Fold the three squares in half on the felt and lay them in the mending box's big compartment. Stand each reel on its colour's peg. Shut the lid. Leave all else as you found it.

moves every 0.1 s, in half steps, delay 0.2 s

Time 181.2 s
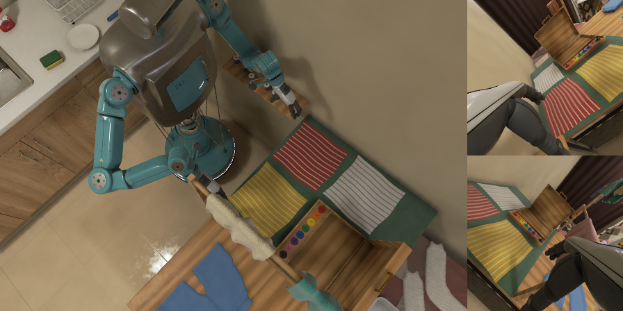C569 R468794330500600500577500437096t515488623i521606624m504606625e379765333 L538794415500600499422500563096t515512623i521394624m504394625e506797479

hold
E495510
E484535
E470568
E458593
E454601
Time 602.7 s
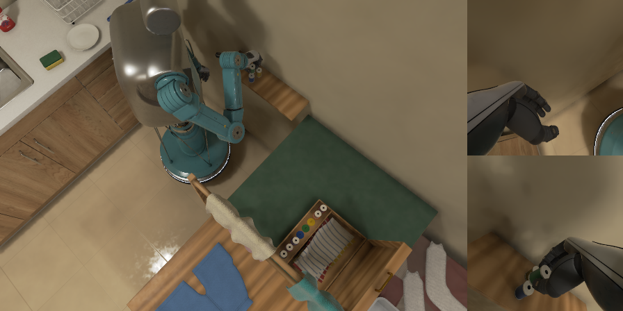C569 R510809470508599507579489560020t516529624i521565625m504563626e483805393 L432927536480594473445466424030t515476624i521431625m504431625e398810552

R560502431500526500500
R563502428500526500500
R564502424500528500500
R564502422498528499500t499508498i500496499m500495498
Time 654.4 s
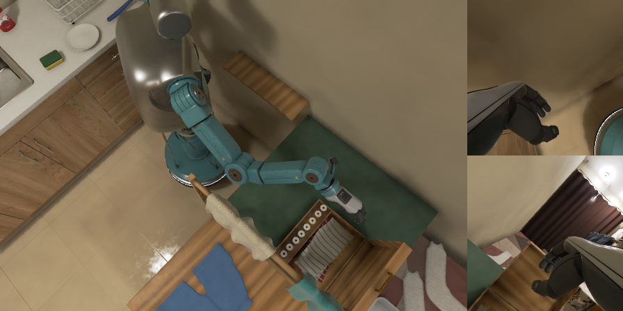C569 R588777304530591472566459437026t515526624i521567625m504568625e495780344 L435927530482594471452466419030t515476624i521431625m504431625e400810543

R443502481500506500500 B510488515
R441502479501508503500 B510488515
R439500480501508503500 B510487515
R439500481500508500500 B510487516
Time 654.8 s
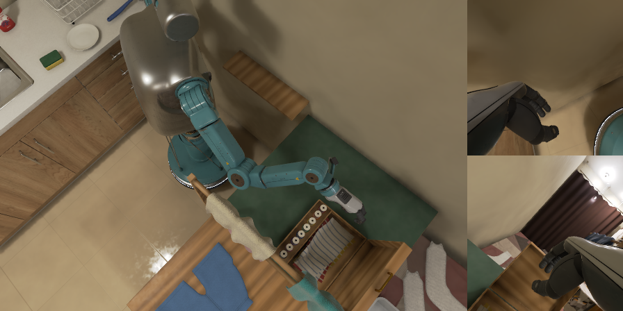C569 R588777304530591472566459437026t515526624i521567625m504568625e499785342 L437927528484594470455466417030t515476624i521431625m504431625e402810539

R437500479500506500500 B510487516
R438502481499506502500e463520495 B510487516
R439500481499508502500 B510487516
R439500480500508500500 B510487516
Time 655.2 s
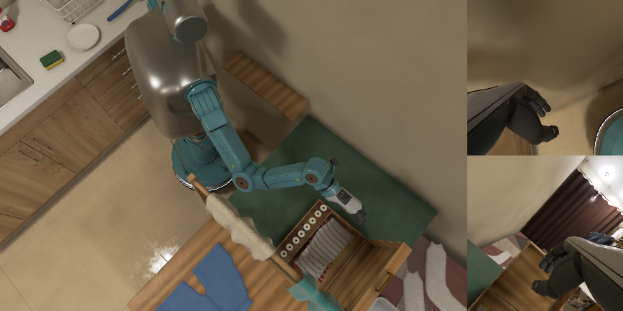C569 R588777304530591472566459437026t515526624i521567625m504568625e502790341 L439927524485594470459466415030t515476624i521431625m504431625e403810534

R438500481502508501500 B510487516
R440500481501506503500 B510487516
R442500481499506502500 B509488515
R444502481500506500500 B509488514
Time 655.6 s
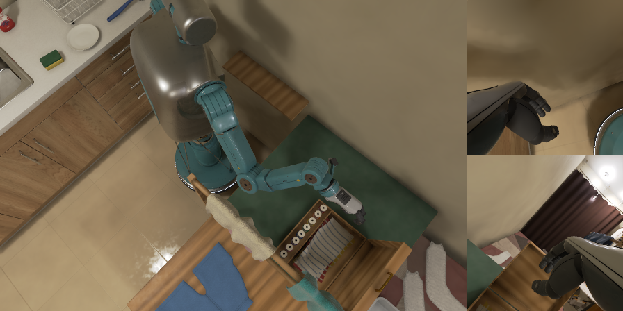C569 R588777304530591472566459437026t515526624i521567625m504568625e507794342 L442927521487594469464466413030t515476624i521431625m504431625e405810529

R445502483500506500500 B509488514
R449500485500506500500 B509489514
R452500484499506502500 B508490513
R453500486501506503500e474508496 B507490512
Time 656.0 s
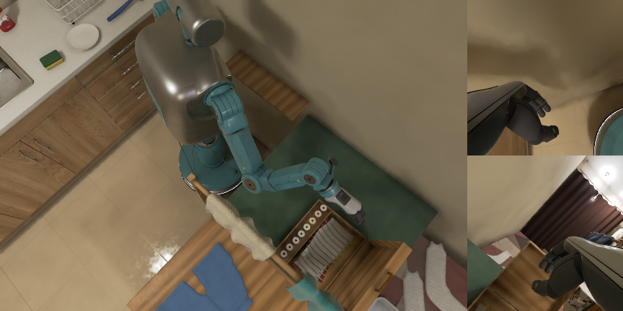C569 R588777304530591472566459437026t515526624i521567625m504568625e511798343 L444927518488594468467466412030t515476624i521431625m504431625e407810524

R456498485500506500500 B507491511
R459500486500506500500 B507491510
R464500489 B506492510
R469500489500504500500 B505493509
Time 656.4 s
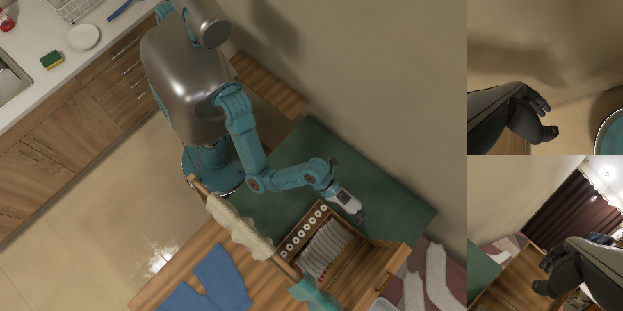C569 R588777304530591472566459437026t515526624i521567625m504568625e515800343 L446927516489594468471466411030t515476624i521431625m504431625e409810521

R471500490 B505494507
R474500492 B504495506
R480502494501502503500 B503496506
R483500496 B503496505
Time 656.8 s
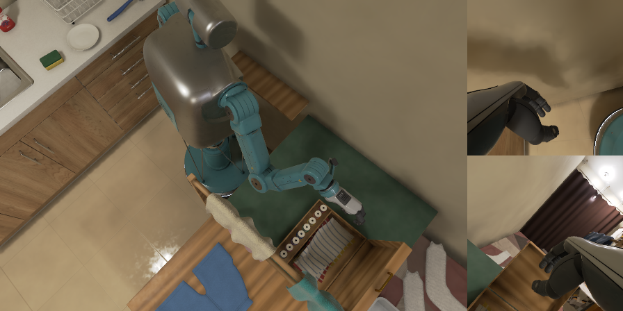C569 R588777304530591472566459437026t515526624i521567625m504568625e517802344 L447927515490594468473466410030t515476624i521431625m504431625e410810519

R488498497500502500500
R492500497 B501498501
hold
hold
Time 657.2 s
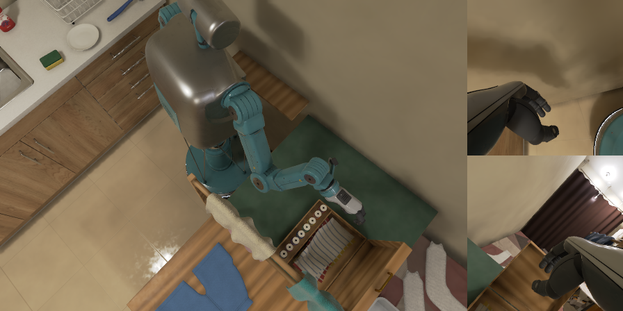C569 R588777304529591472566459437026t515526624i521567625m504568625e518802345 L448927514490594467474466410030t515476624i521431625m504431625e411810518

hold
hold
R513492463503500502500
R527484426505500506500
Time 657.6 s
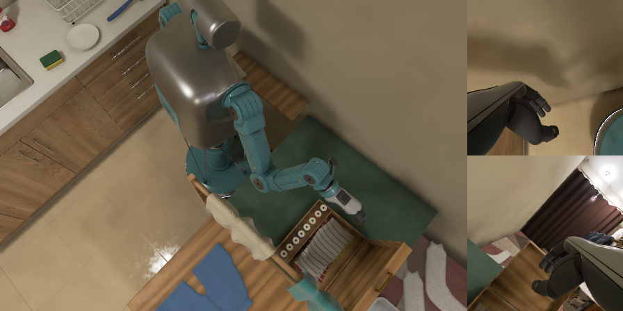C569 R587777304529591472566459437026t515526624i521567625m504568625e518802344 L448927514490594467474466410030t515476624i521431625m504431625e411810518

R533480411505498506500
R532480412505498506500
R532478412505500506500
R530478411505500506500
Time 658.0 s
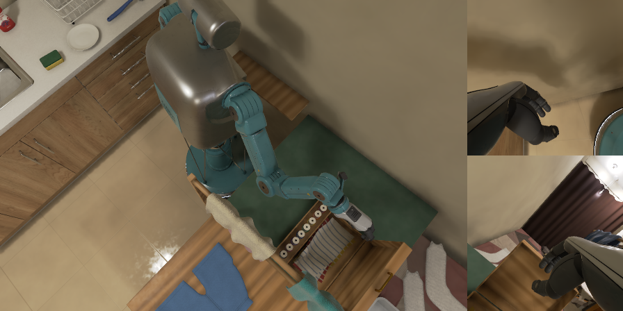C569 R594773284524594477569467436026t515526624i521567625m504568625e525792336 L448927514490594467474466410030t515476624i521431625m504431625e411810518

R530480411505500506500
R530482418504500505500
R518488449
R506494480500500500500
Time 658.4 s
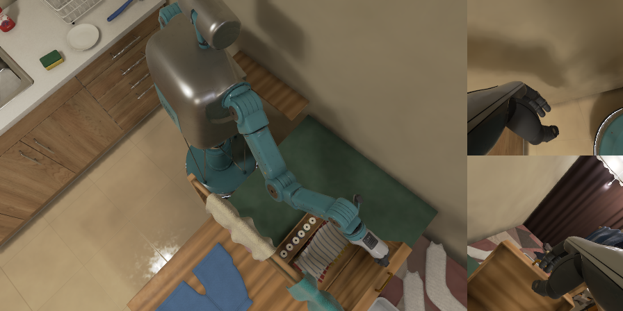C569 R600769267520596482570473434026t515526624i521567625m504568625e533776329 L448927514490594467474466410030t515476624i521431625m504431625e411810518

hold
hold
R506506487
R515512474t500501500
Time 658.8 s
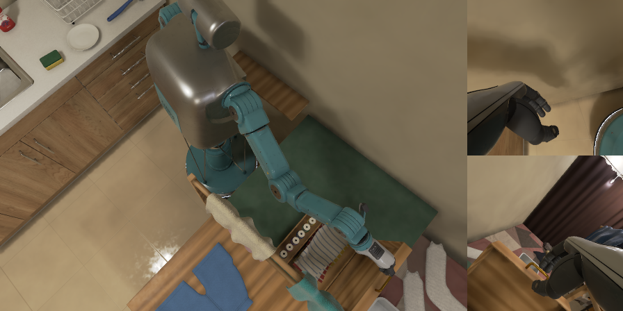C569 R600768266520596482570473434026t515526624i521567625m504568625e534774329 L448927514490594467474466410030t515476624i521431625m504431625e411810518

R519514469
R517514468
R517512468
R517514468
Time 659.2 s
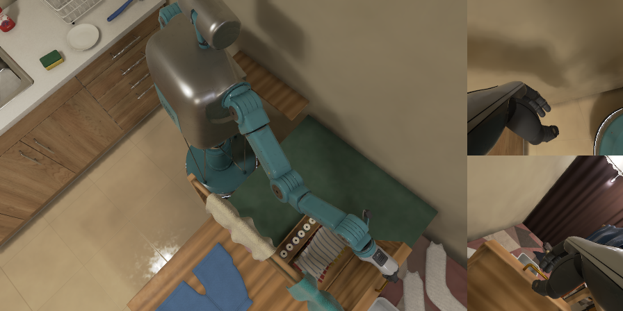C569 R604772259520596482570473434025t515527624i521567625m504568625e535770328 L448927514490594467474466410030t515476624i521431625m504431625e411810518

R517514468m500499500
R515512471
R510508482
hold
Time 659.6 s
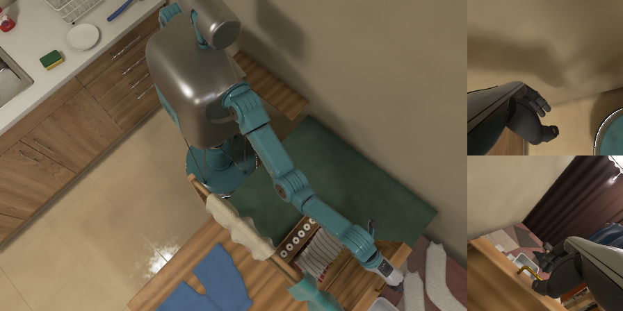C569 R608774253520596482570473434025t515527624i521567625m504567625e538764327 L448927514490594467474466410030t515476624i521431625m504431625e411810518

hold
hold
hold
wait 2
R502498501
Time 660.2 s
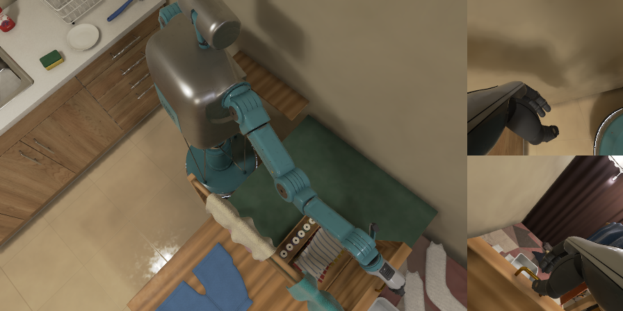C569 R608775252520596481570473434025t515527624i521567625m504567625e538763327 L448927514490594467474466410030t515476624i521431625m504431625e411810518

hold
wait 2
R501506498i500499500
R501512498t500501500m500499500
R502516497t500504499i500498500
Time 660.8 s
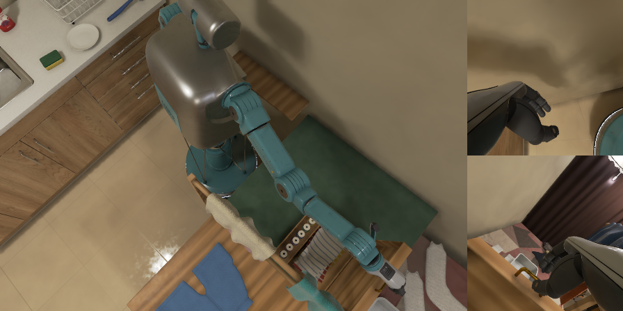C569 R608775252520596481570472434025t515527624i521567625m504567625e538763327 L448927514490594467474466410030t515476624i521431625m504431625e411810518

R504516498t500502500m500499500
R504516498t500503500
R502514497t500505499i500497499m500498500
R502514497t500499500i500499500m500500501
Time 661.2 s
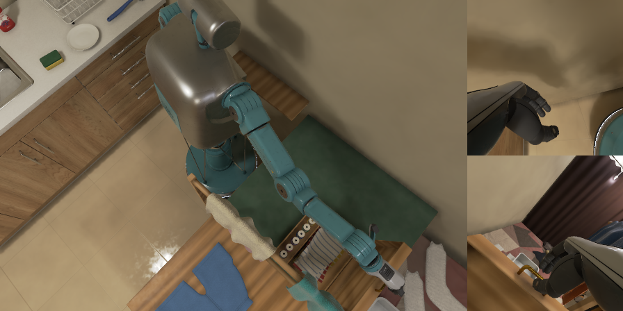C569 R609778252520596481570472434020t515530624i521565625m504566625e538764327 L448927514490594467474466410030t515476624i521431625m504431625e411810518

R504514498t500503500i500497500m500499500
R503510499t500498501i500501501m500499500
hold
Ri500501500
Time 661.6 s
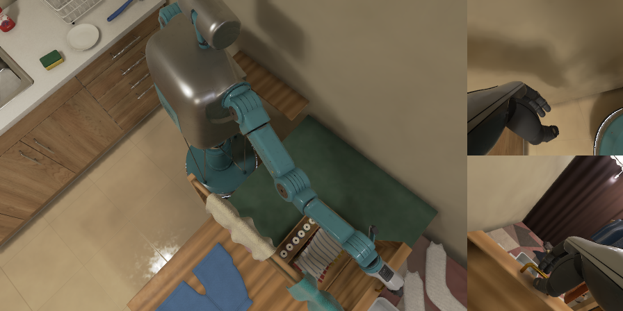C569 R609781251520596481570473434017t515531624i521563625m504564625e538764327 L448927514490594467474466410030t515476624i521431625m504431625e411810518

Rt500503500i500497500m500498500
Rt500505500i500494500m500495500
Rt500505500
Rt500505500i500494500m500495500
Rt500505500i500494500m500495500
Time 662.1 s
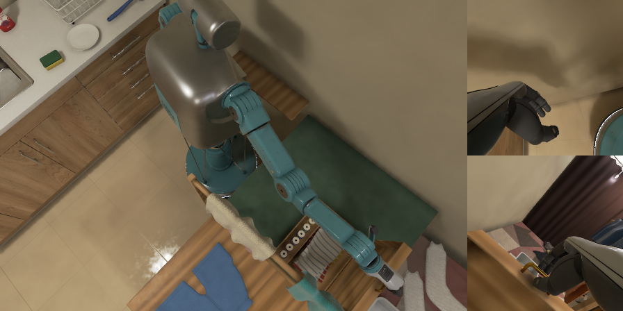C569 R609781251520596481570472434012t515534625i521560626m504561625e538764327 L448927514490594467474466410030t515476624i521431625m504431625e411810518

Rt500505500i500494500m500495500
Rt500505500i500499499m500495500
Rt500502500i500496499m500499500
Rt500505498i500494498m500499499
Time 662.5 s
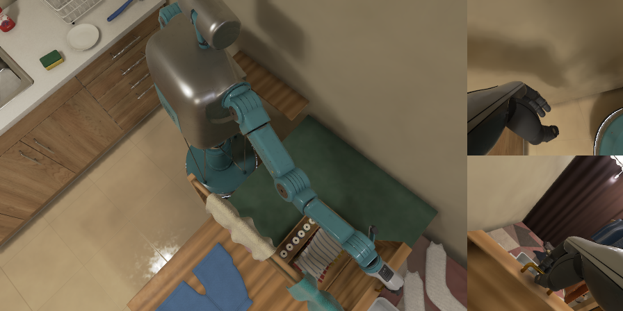C569 R609781251520596481570473434002t515538625i521555626m504555626e538764327 L448927514490594467474466410030t515476624i521431625m504431625e411810518

Rt500509496i499491497m500498498
Rt501510496
Rt501511497m500497499
Rt501510497
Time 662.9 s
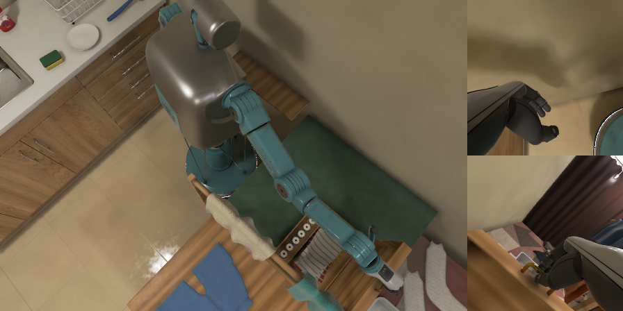C569 R609781251520596482570473434000t515539624i521553626m504554625e538764327 L448927514490594467474466410030t515476624i521431625m504431625e411810518

Ri500493498
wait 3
R499496502
R499494502
hold
hold
R493494507498500499500
R484492513497500498500
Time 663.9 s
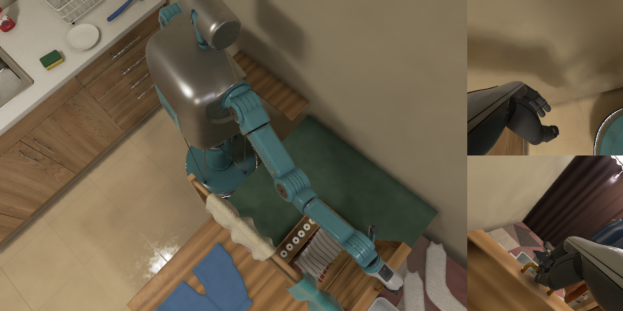C569 R609781251520596482570473434000t515539625i522553626m504554625e538765327 L448927514490594467474466410030t515476624i521431625m504431625e411810518

R476490520495500497500e476542503
R474490523496500495500
R469492527496500495500
R468492529496500495500
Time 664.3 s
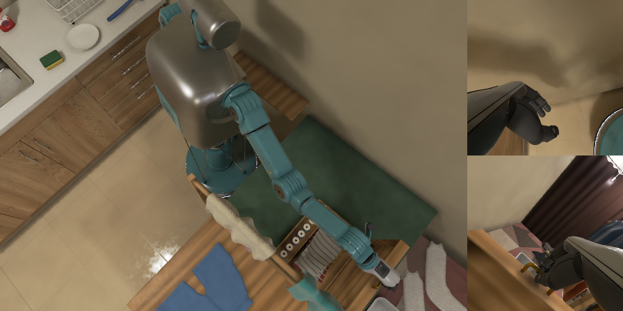C569 R606780255522595479570469435000t516539625i522553626m504554625e534773328 L448927514490594467474466410030t515476624i521431625m504431625e411810518

R466494532495500497500
R463492533496500495500
R463494533496500495500
R463496533496498495500
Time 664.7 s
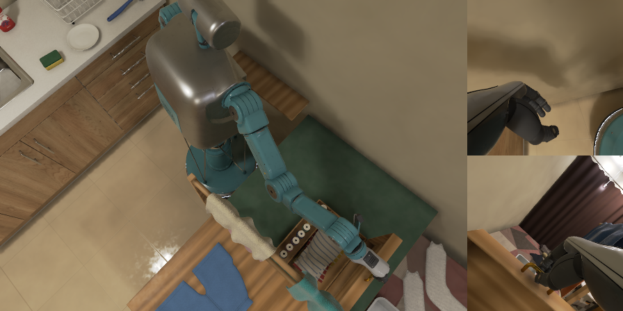C569 R599779261526593475568464436000t516539625i522553626m504554625e528783331 L448927514490594467474466410030t515476624i521431625m504431625e411810518

R463498533496498495500
R463500533496500495500
R466502532496500495500
R467502530496500495500
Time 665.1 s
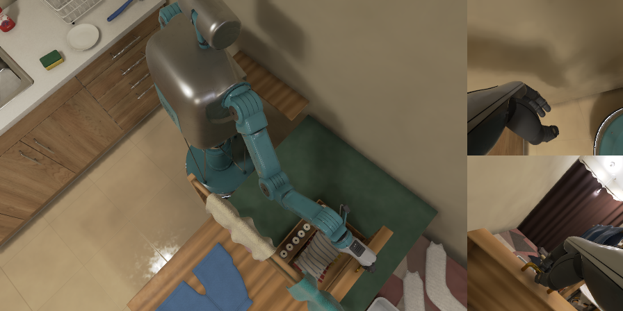C569 R591779269530591472567459438000t516539625i522553626m504554625e523792336 L448927514490594467474466410030t515476624i521431625m504431625e411810518

R469504527495500497500
R470504526495500497500
R474504523498500496500
R479504520499500497500
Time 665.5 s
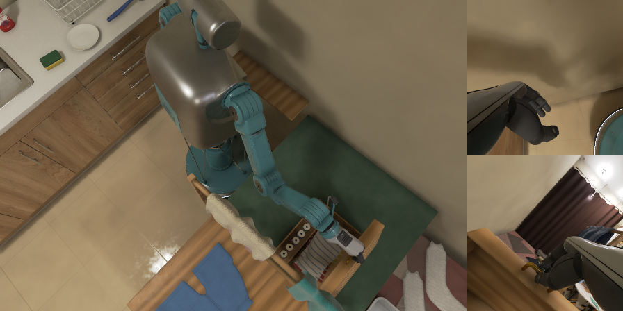C569 R584780274533589469565454440000t516539625i522552626m504554625e518799341 L448927514490594467474466410030t515476624i521431625m504431625e411810518

R488500511498500499500
hold
hold
hold
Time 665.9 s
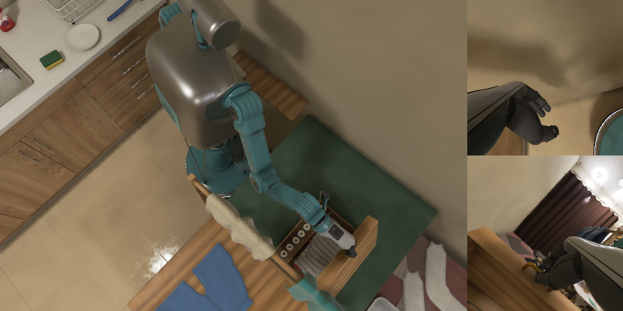C569 R582781277535588468564453440000t516539625i522552626m504553625e516802344 L448927514490594467474466410030t515476624i521431625m504431625e411810518

R500496500
R501496498 B500502500
R503496495 B499504500
R506496495 B498505500
R507496493 B498507500
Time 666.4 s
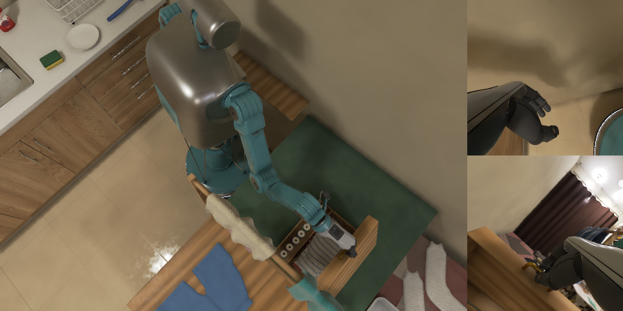C569 R582781277534588468564453440000t516539625i522552626m504553625e516801344 L448927514490594468474466410030t515476624i521431625m504431625e411810518

R510496490 B499508500
R511496488 B498509500
R514496487 B498510500
R515496486 B498511500
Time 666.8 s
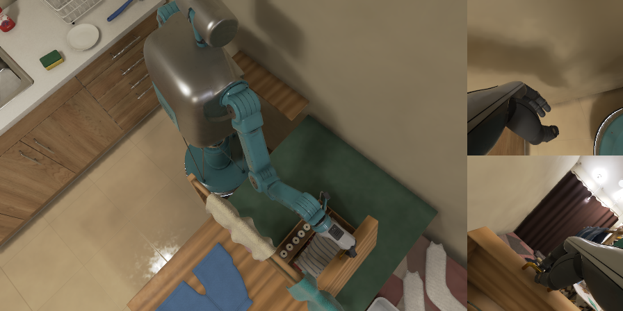C569 R582781277534588468564453440000t516539625i522552626m504553625e515800345 L445927517490594467474466410030t515476624i521431625m504431625e408810521

R516496484 B497512500
R520496482 B497513500
R518496481 B497514500
R521496480 B497515500
